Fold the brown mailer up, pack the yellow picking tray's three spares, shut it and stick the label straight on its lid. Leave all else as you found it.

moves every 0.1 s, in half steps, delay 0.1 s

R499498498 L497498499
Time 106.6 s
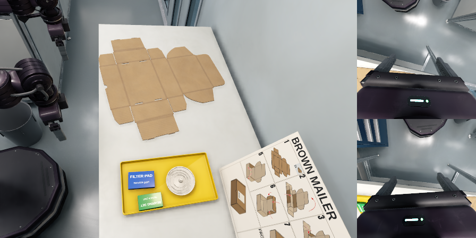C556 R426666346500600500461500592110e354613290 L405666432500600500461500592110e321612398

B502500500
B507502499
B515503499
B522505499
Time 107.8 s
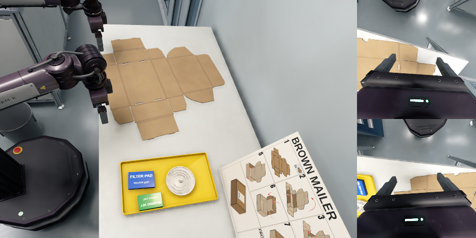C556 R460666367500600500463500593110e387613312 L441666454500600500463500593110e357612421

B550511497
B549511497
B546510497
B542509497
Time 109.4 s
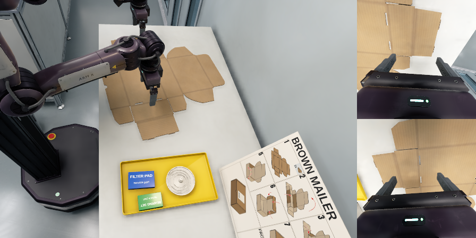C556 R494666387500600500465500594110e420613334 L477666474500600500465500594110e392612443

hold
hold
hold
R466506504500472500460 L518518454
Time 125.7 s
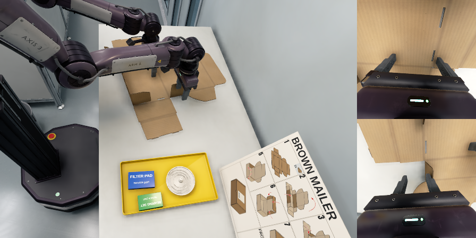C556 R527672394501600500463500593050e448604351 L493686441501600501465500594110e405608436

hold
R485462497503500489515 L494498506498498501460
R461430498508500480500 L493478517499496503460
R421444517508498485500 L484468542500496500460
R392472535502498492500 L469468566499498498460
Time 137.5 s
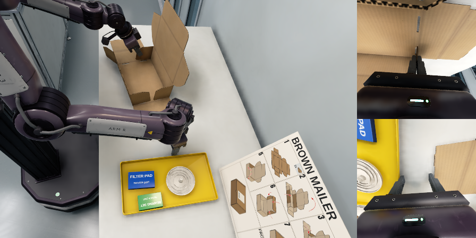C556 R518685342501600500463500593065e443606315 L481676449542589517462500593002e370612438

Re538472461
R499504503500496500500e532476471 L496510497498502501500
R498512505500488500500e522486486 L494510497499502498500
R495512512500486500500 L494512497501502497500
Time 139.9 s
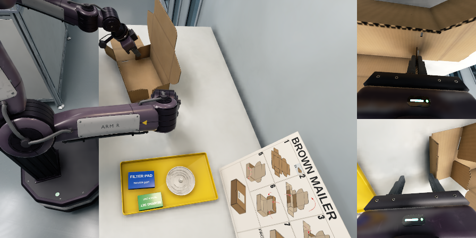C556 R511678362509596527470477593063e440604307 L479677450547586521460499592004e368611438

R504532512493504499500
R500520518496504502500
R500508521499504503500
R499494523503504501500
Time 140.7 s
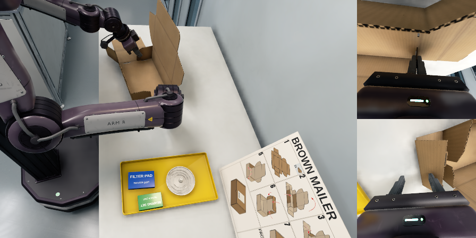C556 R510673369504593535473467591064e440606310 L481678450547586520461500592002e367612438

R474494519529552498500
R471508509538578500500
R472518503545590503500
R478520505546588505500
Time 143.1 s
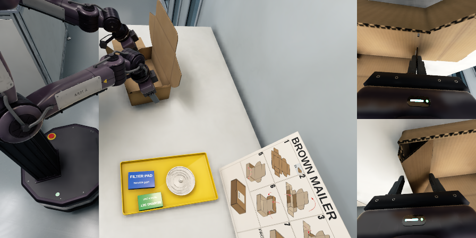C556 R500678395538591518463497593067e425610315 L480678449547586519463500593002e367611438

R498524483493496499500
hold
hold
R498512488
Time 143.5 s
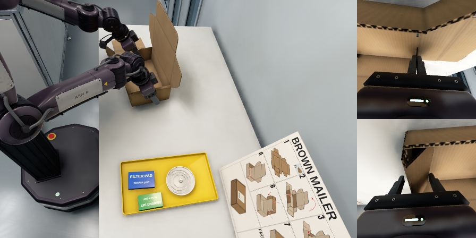C556 R501680394539591518461498592066e425610314 L480678449547586518463500593002e367611438

hold
hold
hold
hold
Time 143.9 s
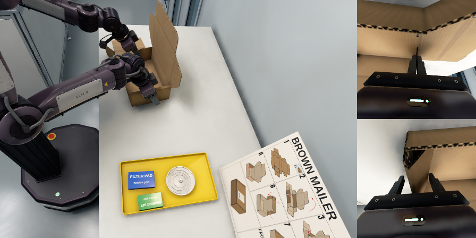C556 R501680393539591517461499592066e426610314 L480678449547586518463500593002e367611438

hold
hold
hold
hold
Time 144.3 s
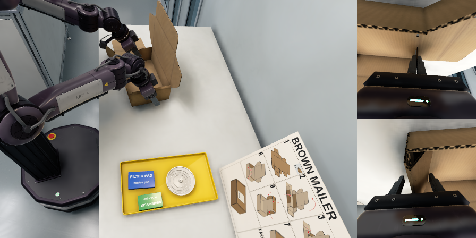C556 R501681393538591517461500592065e426610314 L480678449547586519463500593002e367611438

hold
hold
hold
R498502496498500501460
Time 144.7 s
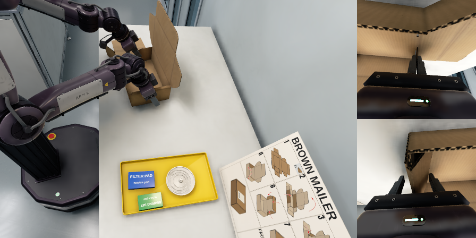C556 R501681393538591516461500592065e426610314 L480678449547586519463500593002e367611438

R498502496498500501460
R498500496500502500460
hold
R498498496500502500460
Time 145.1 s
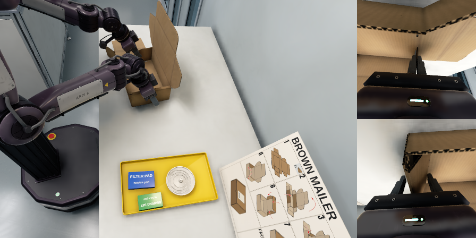C556 R500681393538591517461500592044e426610314 L480677448548586517465501594002e367611438

R499498494497502499463
hold
R500498496500502500500
R500502496
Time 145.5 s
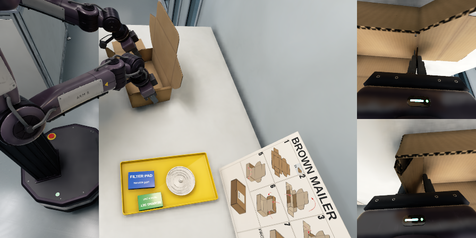C556 R501681393538591516461500592031e426610314 L480677448548586517465501594003e366611438

R498512496
R496524497
R496532497
R495542498
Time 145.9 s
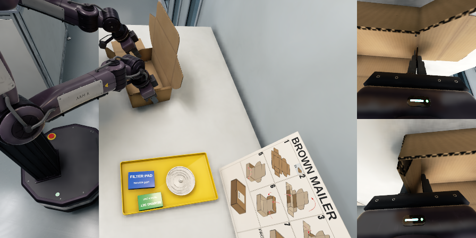C556 R501682392539591516462500593023e426610315 L480677448547586518464500593002e367611438

R496542500
R496542500
hold
hold
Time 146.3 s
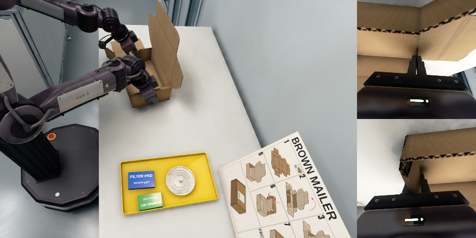C556 R501683392538591515463500593016e427610316 L480677448547586518464500593002e367611438

hold
hold
hold
hold
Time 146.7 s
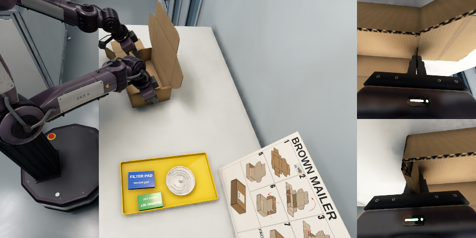C556 R501683391538591515463501593013e427610316 L480677448547586518464500593002e367611438

hold
hold
hold
hold
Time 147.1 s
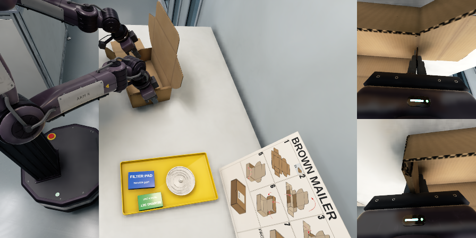C556 R501683391538591514463501593012e427610316 L480677448547586518464500593002e367611438

hold
hold
hold
hold
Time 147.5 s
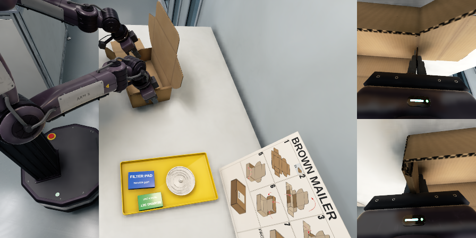C556 R501683391538591514463501593012e427610316 L480677448547586518464500593002e367611438

hold
R491524509
R491512509
R491502509
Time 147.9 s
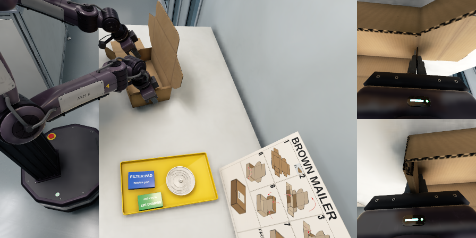C556 R501683392537592514463501593010e427610316 L480677448547586518463500593002e367612438

R492496506
R496494505504496495497
hold
hold
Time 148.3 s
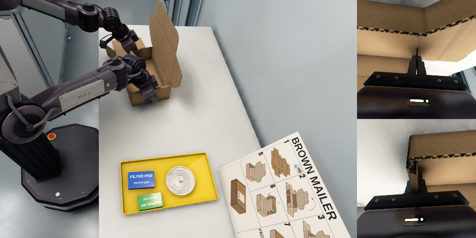C556 R501683392537592514462501593009e426610315 L480677449547586519463500593002e367611438

R497496504503498496500
hold
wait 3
R498508501
R498520501
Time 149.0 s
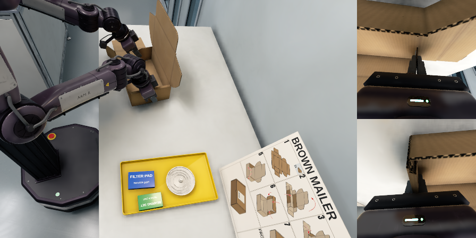C556 R501683392537592514463501593009e426610315 L480677449547586519463500593002e367611438

R498528501
R497534499
R497536499
hold
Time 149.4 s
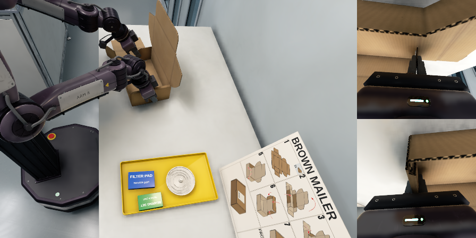C556 R501683393538591515463500593009e426610316 L480678449547586519463500593002e367611438

hold
hold
hold
hold
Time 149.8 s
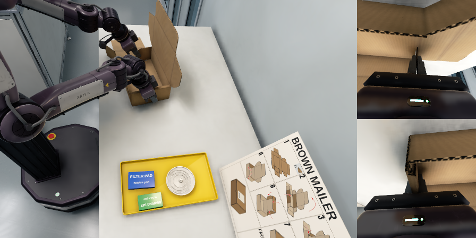C556 R501683393538591515463500593009e427610316 L480678449547586519463500593002e367611438

hold
hold
hold
hold
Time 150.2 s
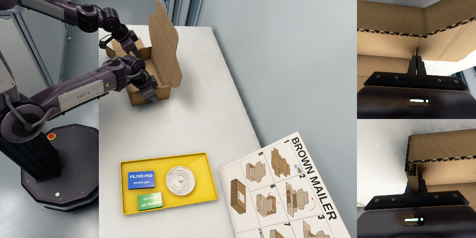C556 R501683393538591515463500593009e427610316 L480678449547586519463500593002e367611438

hold
hold
hold
hold
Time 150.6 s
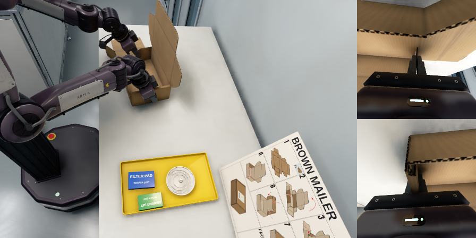C556 R501683393538591515463501593009e427610316 L480678449547586519463500593002e367611438

hold
hold
hold
hold
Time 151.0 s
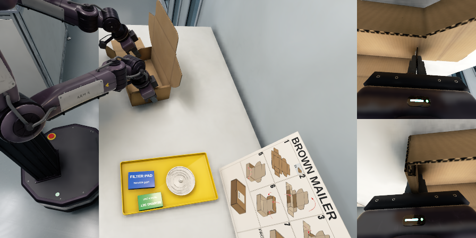C556 R501683393538591515463501593009e427610316 L480678449547586519463500593002e367611438

hold
hold
hold
hold
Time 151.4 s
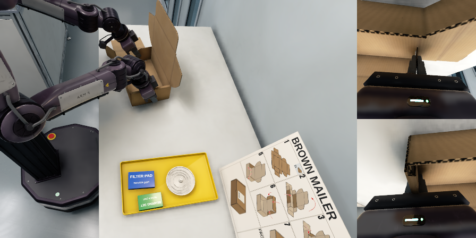C556 R501683393538591515463501593009e427610316 L480678449547586519463500593002e367611438

hold
hold
hold
hold
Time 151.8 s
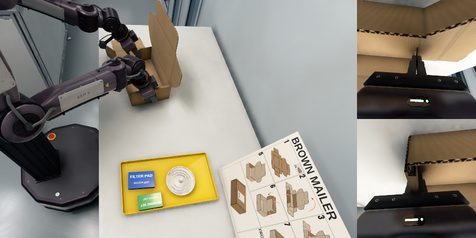C556 R501684393538591515463501593009e427610316 L480678449547586519463500593002e367611438

R497534499
R497538499
R497540499
R497542499
hold
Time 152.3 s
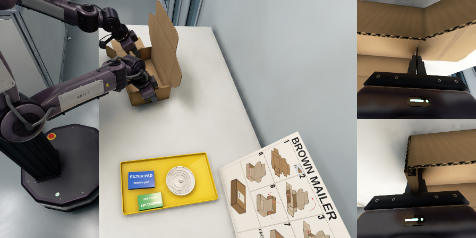C556 R501684393538591515463501593009e427610316 L480678449547586519463500593002e367611438

hold
hold
hold
hold
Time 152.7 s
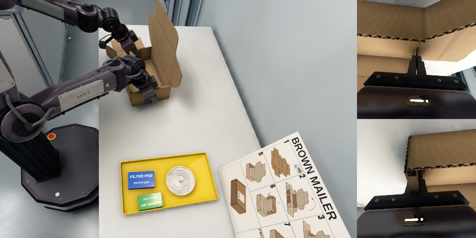C556 R501684393538591515463501593009e427610316 L480678449547586519463500593002e367611438

L503502501500500500540
L503502501500500500540
L503502501500500500540
L503502501498502501540
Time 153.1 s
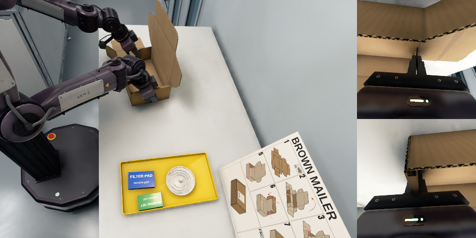C556 R501684393538592515463501593009e427610316 L480678449547586519463500593004e367611438

L505502502498502501540
L505502502500500500539
hold
hold
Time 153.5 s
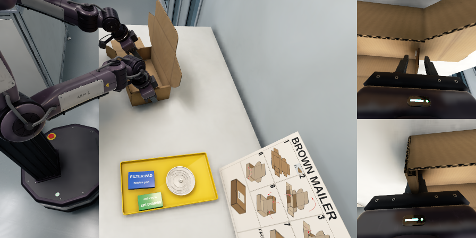C556 R501684393537592514463501593009e427610317 L480678449547586519463500593042e367611438

hold
hold
hold
hold
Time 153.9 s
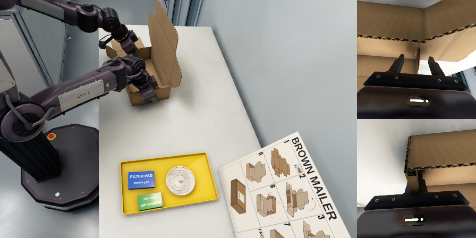C556 R501684393537592514463501593009e427610317 L480678449547586519463500593065e367611438

R497538499 L501492502499500503500
R497526499 L488458499497500511500
R497514499 L471430497492500520500
R497512499 L446426497490500524500
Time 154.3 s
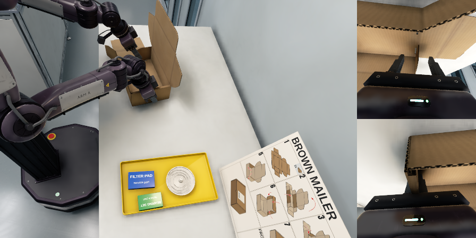C556 R501684393537592514462501593009e426610316 L477669449541590516463500593065e366611440

R497512499503498496504 L420440495492500523500
L392468494492500520500
R499512498502500495500 L376492496492500520500
L374506497491498521500
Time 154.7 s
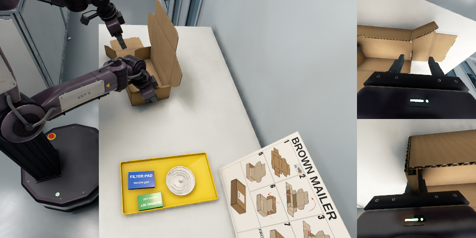C556 R501684393536592515462500592009e426610316 L455661448526596510463500593065e352607444

L388524498491498525500
L431564498488500533500
L475594500486500537500
L496592502491500525500
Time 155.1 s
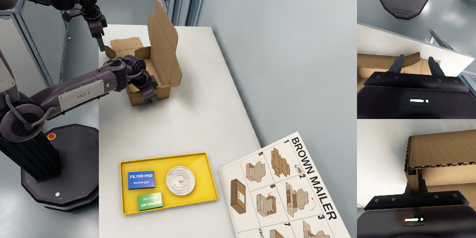C556 R500684393536592515462500592009e426610316 L439673447504600501463500593065e350606434

L502574512
L511544537
L526520557
L546506557
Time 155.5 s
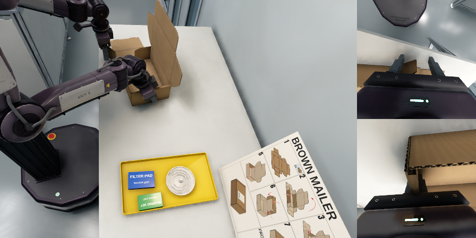C556 R501684393536592515462500592009e426610316 L442684455500600500463500593065e359609430

L560502545
L572500521
L576498494
L568498466
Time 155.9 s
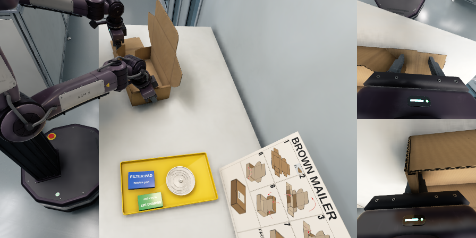C556 R501684393536592515462500593009e426610316 L458685460500600500463500593065e374612434

L554498444
L532498433
L508498434
L486500435
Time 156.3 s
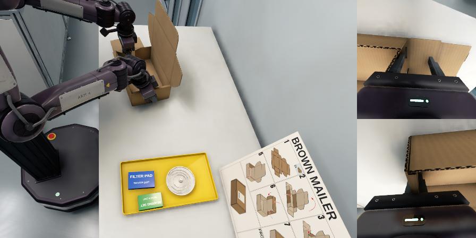C556 R501684393536592515462500592009e426610316 L465684447500600500463499593065e379612435

L473500444
L478500467
L489500488
L496500497
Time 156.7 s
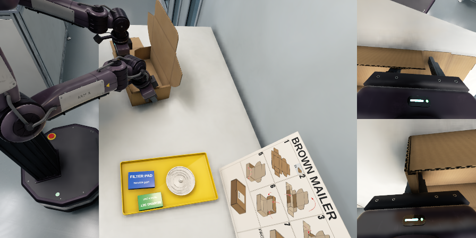C556 R501684393536592515461500592009e426610316 L461684439500600500463500593065e374612435

L500500504
L516500530
L529500555
L517500566
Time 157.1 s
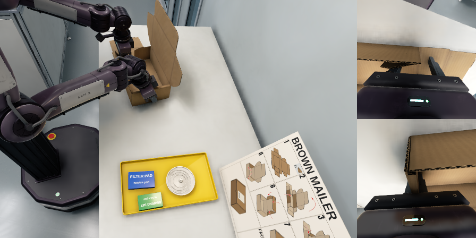C556 R501684393536592515461500592009e426610316 L465685445500600500463500593065e378612435

L497500567
L483496566
L478496569
L478498586
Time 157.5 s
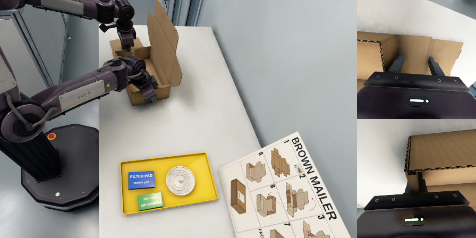C556 R501684393536592515461500592009e426610316 L462684460500600500463500593065e378612435

L479500602
L479502609
L478502607
L479500609
